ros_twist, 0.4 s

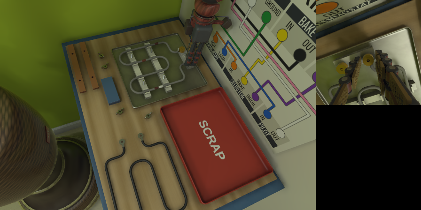R 776 121 68, 0 0 -100, -24 -97 0, 30. Camera 473 -305 651, 19 41 -89, 95 -30 7

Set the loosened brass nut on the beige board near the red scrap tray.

twist: {linear: {x: 0.000, y: 0.000, z: 0.014}, angular: {x: -0.01, y: 0.00, z: -1.62}}
gripper: {position: 0.030}
